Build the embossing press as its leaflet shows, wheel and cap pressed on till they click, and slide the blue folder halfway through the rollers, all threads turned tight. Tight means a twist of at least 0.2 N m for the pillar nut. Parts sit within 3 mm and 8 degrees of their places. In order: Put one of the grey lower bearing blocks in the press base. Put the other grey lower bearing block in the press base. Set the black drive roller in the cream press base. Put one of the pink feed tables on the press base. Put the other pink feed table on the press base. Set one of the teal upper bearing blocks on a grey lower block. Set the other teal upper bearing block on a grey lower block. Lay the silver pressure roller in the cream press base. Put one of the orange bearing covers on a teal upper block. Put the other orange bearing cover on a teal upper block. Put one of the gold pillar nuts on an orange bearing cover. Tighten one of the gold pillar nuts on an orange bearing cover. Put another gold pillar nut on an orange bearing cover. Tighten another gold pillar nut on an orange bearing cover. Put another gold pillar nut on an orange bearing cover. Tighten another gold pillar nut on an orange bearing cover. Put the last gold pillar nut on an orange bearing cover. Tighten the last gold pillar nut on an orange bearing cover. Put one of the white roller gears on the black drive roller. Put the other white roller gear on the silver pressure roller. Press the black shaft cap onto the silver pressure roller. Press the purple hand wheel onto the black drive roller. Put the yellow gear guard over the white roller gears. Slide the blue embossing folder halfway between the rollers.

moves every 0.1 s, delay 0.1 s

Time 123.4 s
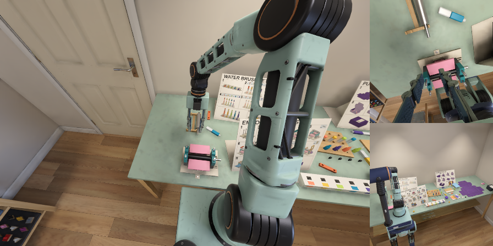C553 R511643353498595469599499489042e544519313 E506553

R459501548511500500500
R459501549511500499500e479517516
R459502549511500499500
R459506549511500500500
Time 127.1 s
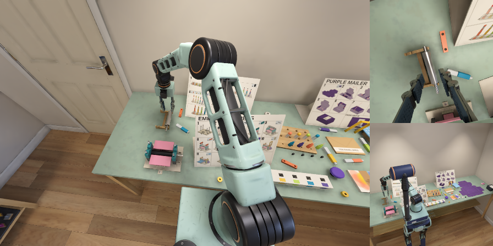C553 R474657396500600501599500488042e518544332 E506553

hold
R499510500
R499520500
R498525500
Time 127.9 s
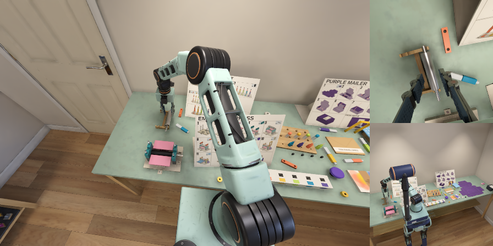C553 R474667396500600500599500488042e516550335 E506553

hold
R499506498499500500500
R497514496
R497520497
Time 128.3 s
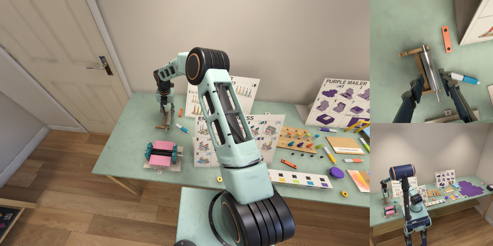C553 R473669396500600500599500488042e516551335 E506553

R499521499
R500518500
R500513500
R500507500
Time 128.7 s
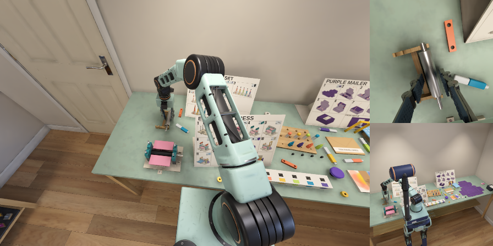C553 R473677395500600499599500488042e514556337 E506553

hold
hold
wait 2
R500500500500500501479
hold
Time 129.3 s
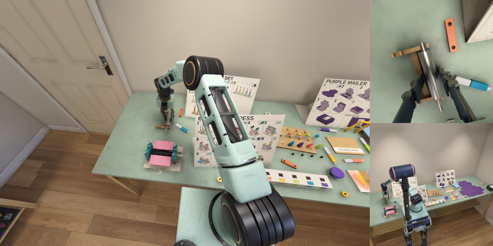C553 R473678395500600500599500488042e514557337 E506553

hold
hold
hold
hold
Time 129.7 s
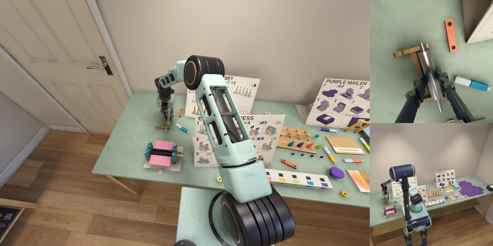C553 R473678395500600500599500488029e514557337 E506553

R500498500
R500489500
R500477500500499500500
R500458498501498500500
R500445493500496500500
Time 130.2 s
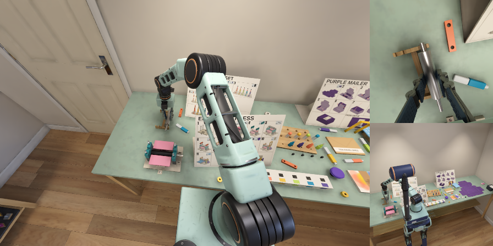C553 R473674395500600500599500489029e515554336 E506553

R499440483500489500500
R499445473500481500500
R499455462500474500500e517460476
R500468456499471499500e517467478
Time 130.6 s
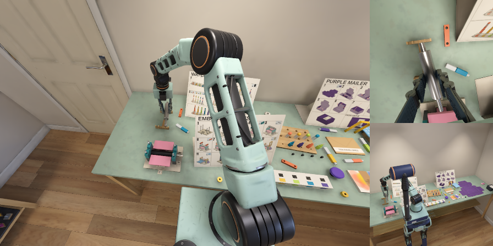C553 R472651388499600500600501506029e520536327 E506553

R499481454499469499500
R498488453499468500500
R499494453499468500500
R499497454500468500500
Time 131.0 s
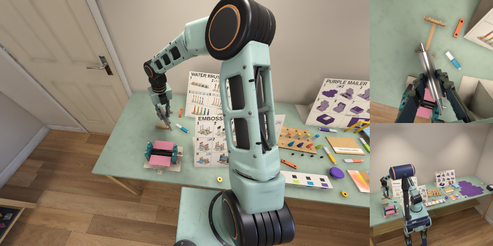C553 R472642368500600500587500550029e526523317 E506553

R498498453500468500500
R498498453499469499500
R499501453499469499500
R499506455500470500500
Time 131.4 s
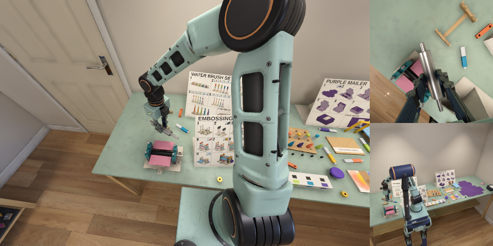C553 R472642345500600501548500588029e529515308 E506553

R499513461500473500500
R499520469499479500500
R499521483499488500500e495510512
R500517494e495510512
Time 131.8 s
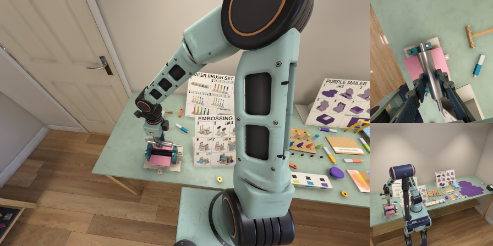C553 R471648331499600501515499599029e528515308 E506553

R500508499e497506506
R500501500e499502501
Re500500499
hold
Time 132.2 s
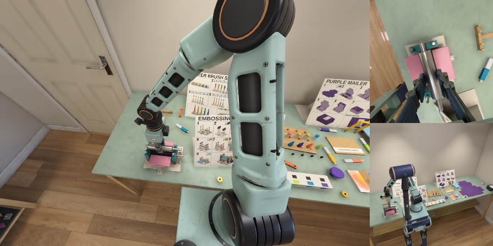C553 R471654329500600500512500599029e527517311 E506553

hold
hold
R501497500
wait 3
R500499499
R500501498
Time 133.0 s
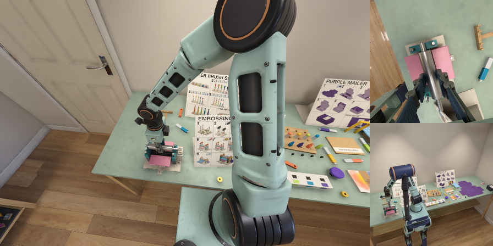C553 R471654329499600500512500599029e527517311 E506553

R499503498
R499502499499500500500
R500501500
R500502500500500500500
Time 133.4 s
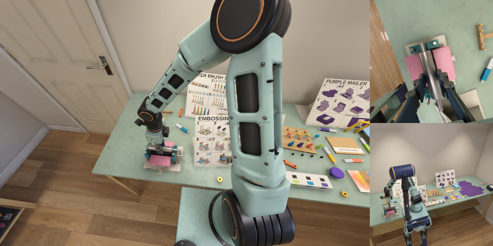C553 R471655329500600500512500599029e526518312 E506553

R500503500
R500503499
R500503500
R500503500
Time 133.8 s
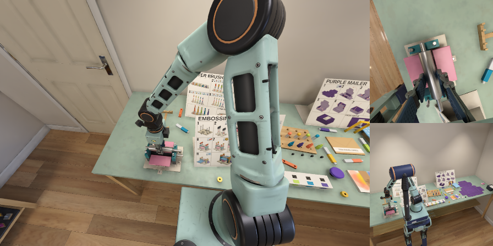C553 R471658329500600500512500599029e524520313 E506553

R500503500
R501504499
R501504499
R500503500
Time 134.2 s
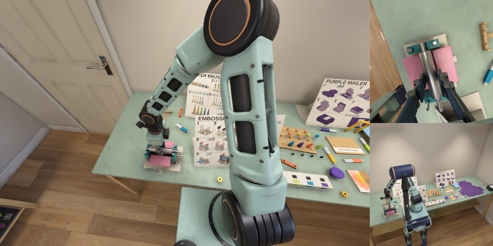C553 R471660329500600500512500599029e523521314 E506553

R500503500
R500501500
hold
hold
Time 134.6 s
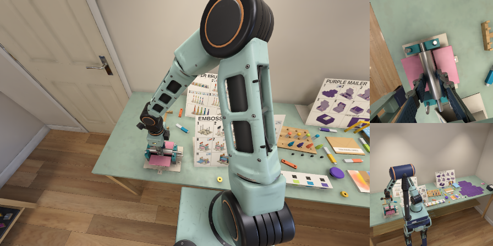C553 R471662329500600500512500599029e522522315 E506553

R500501500500500500511
hold
R500500500
hold
hold
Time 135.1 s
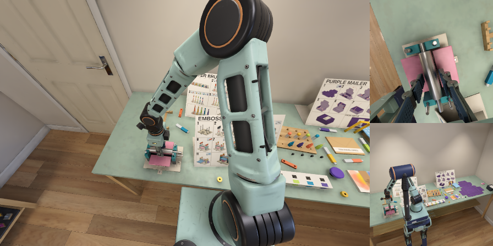C553 R471662329500600500512500599040e522522315 E506553

hold
R500490500500500500540
R501480502500500500540
R504480518500500500540
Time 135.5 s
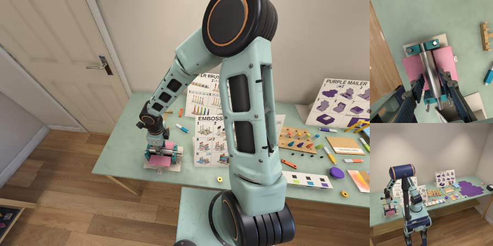C553 R471659329500600500512500599043e523521314 E506553

R508487537500500500538
R511498551
R512506557500501500500
R513509560
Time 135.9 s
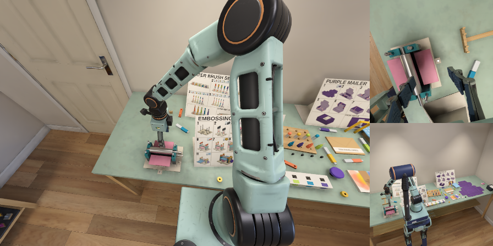C553 R475655346500600500512501599085e530522317 E506553

R513509562501501499500
R514509562
R513509561501501500500e508532524
R513508561e506535523
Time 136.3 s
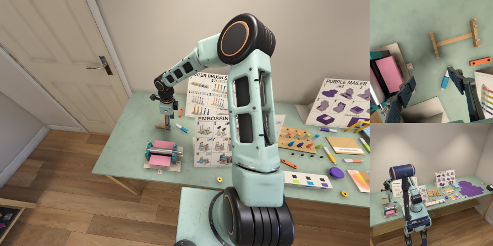C553 R480659373500600499513501599085e534534328 E506553

R513509562501501500500e501536521
R513510560e497539520
R513512559502501500500e494542518
R516518551e493543516
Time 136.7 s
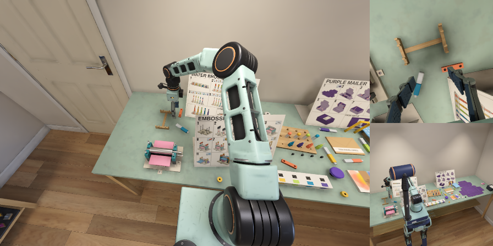C553 R486663400500600498515502599085e535551338 E506553

R517524540e493539512
R514524522e498526507
R509520506e504511503
R504511499e504502501
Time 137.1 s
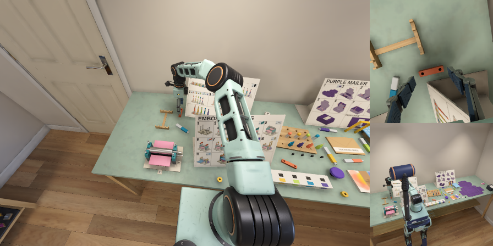C553 R494674414500600499515501599085e533569344 E506553

R501503499e501498500
Re500498500
hold
R499502500
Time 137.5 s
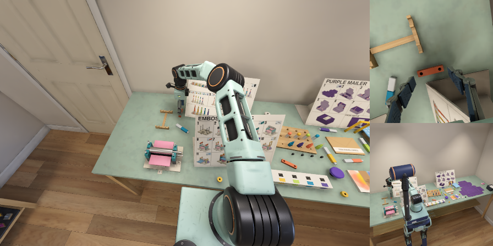C553 R494674414500600500515500599085e534569344 E506553

R498509500500501499500
R497516499501502499500
R498518499
R500516500
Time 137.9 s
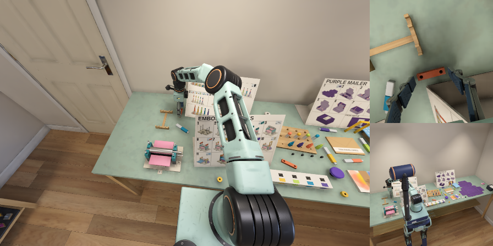C553 R493679413501600501517499599085e533571344 E506553

R500509501
hold
hold
R500500499500500500482
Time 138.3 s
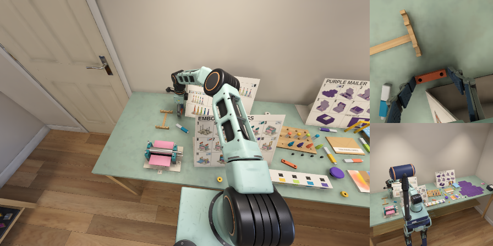C553 R493682413501600501517499599085e532573344 E506553

hold
hold
hold
hold
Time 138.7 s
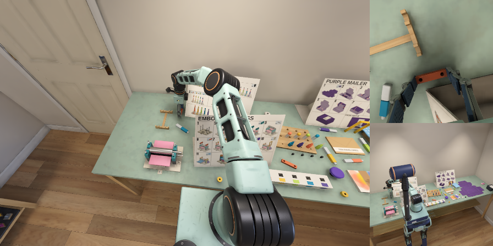C553 R493682413501600501517499599075e532573344 E506553

hold
R499498500
R497490501
R494480500
R488467494
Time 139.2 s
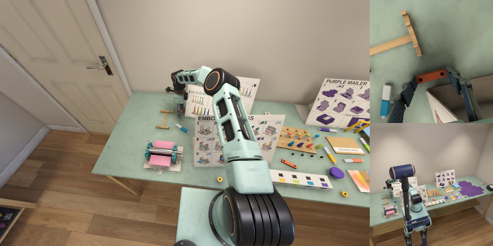C553 R492681413501600501517499599075e532572344 E506553

R483459484
R478459470499499500500
R475467458e503459485
R474474451
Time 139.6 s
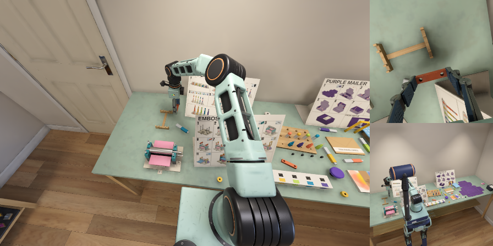C553 R485665406501600501516499599075e531558340 E506553

R475480447498499500500
R475483445
R474484444499499501500
R475485444499499501500
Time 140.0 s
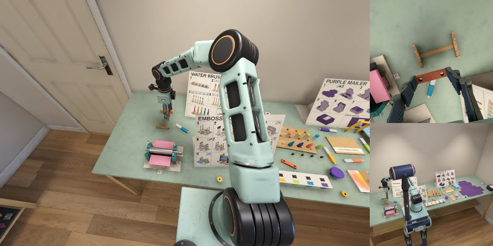C553 R474655384501600501515499599075e530541332 E506553

R476486445
R475486446498499500500
R475485446e490481481
R475485446499499500500e490482480
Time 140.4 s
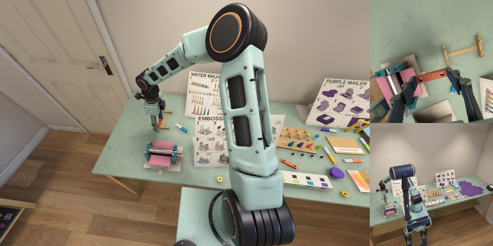C553 R464649359500600501514499599075e526528322 E506553

R476486448
R480490456499499500500
R485495466
R491505480
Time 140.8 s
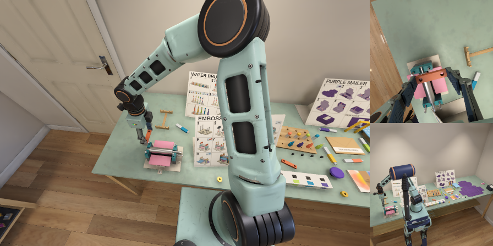C553 R454643337500600501513499599075e521520313 E506553

R496513492
R499511499
R500503500
hold
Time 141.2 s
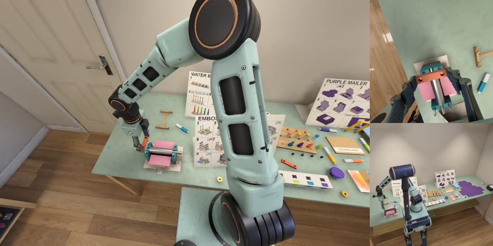C553 R451646332500600500512500599075e517521313 E506553

hold
hold
R502501499500499500500
R503503499
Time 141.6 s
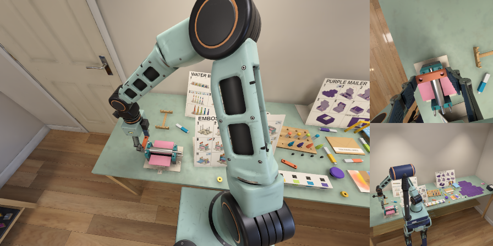C553 R452646331500600500512500599075e518521313 E506553

R504504499
R503504499500500499500
R501505499
R500505500
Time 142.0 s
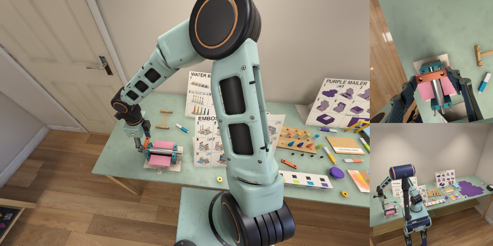C553 R453648331501600500511500599075e518521313 E506553

R500506501
R501506500
R500505500
R500505500
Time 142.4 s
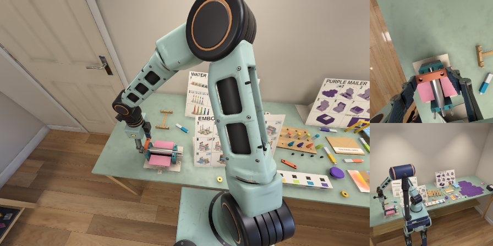C553 R453650331501600500511500599075e516522314 E506553

R500504500
R500503500
hold
hold
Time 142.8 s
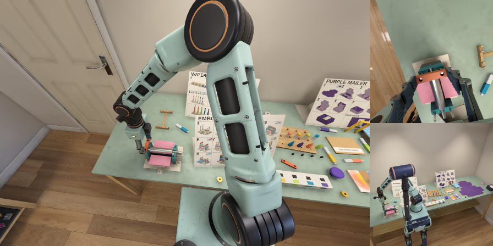C553 R453652331501600500511500599075e516523315 E506553

R500506500
R500513500
R500515500
R500512500
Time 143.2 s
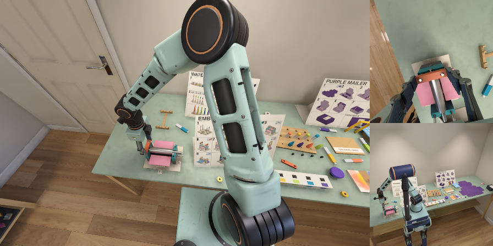C553 R453656331501600500511500599076e514524316 E506553

hold
R500505499
hold
hold
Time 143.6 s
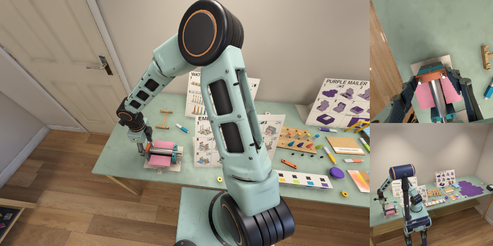C553 R453658331501600500511500599075e513526317 E506553

R501499500500500500510
hold
hold
hold
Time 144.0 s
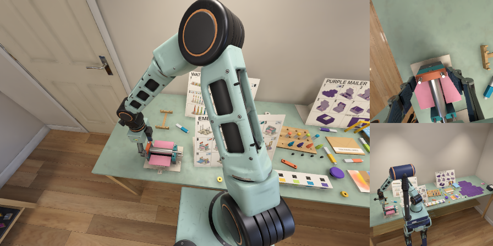C553 R453658331501600500511500599085e513526316 E506553

R499500500
hold
hold
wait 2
Re492495491
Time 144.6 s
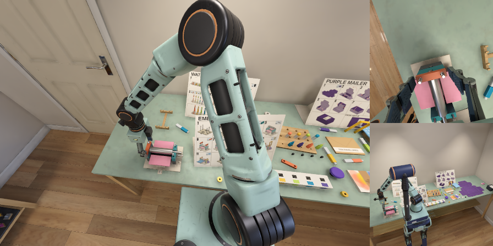C553 R453658331501600500511500599086e513526316 E506553

Re485491484
Re484491482
Re485492483
R500496501500500500508e489492484
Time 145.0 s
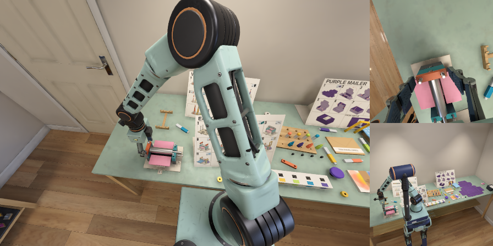C553 R453658331501600500511500599086e508523311 E506553

R500486501e499490486
R501472501
R502456500
R505444500500502500500
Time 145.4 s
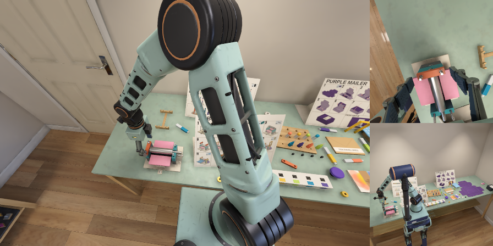C553 R453652331500600500511500599094e508518304 E506553

R512438501500504500500
R522440502500506500500
R536447503499510500500
R548458503499514499500
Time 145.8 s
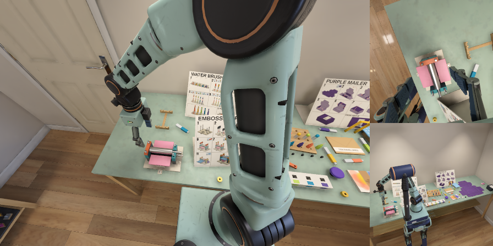C553 R458626332500600501517499599094e520507291 E506553

R558473505499517499500
R564485505499519499500
R568494506499520499500
R569499506500521499500
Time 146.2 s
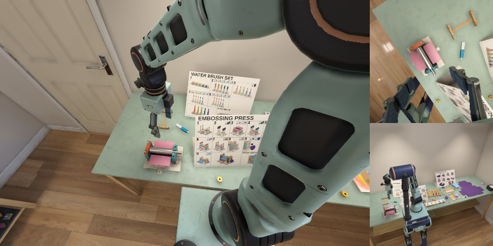C553 R486612334500600500543500590094e532499271 E506553

R569501506500521499500
R569501505500520499500
R569500505500520499500
R568500504500520499500
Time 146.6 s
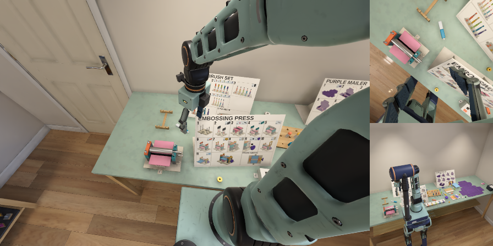C553 R512612336499600500566500575094e535498264 E506553

R568501503499520499500
R569501501499520499500
R568500498500520498500
R568500495500521498500
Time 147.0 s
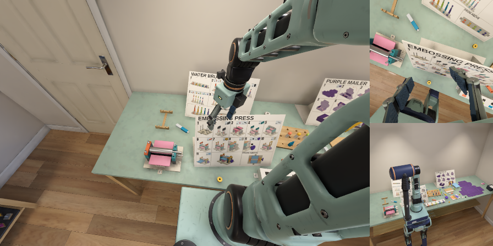C553 R541612338499600500586501552094e538498262 E506553

R567500493500520499500
R568501491500520499500
R567501488500520498500
R567500486499521498500
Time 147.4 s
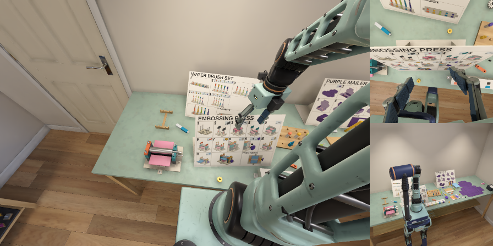C553 R571612335499600500597501523094e542498265 E506553

R567500485499521499500
R567501485500520499500
R567500485500520499500
R567502485500521499500
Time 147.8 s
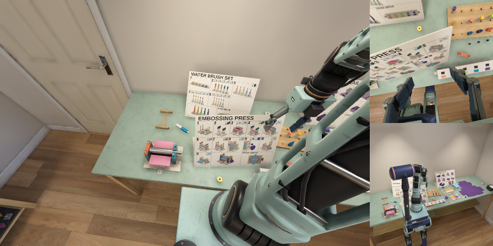C553 R600612329499600500600501492094e549500272 E506553

R565509486500520498500
R561520486499519498500
R552535488499516499500
R543548491500513499500
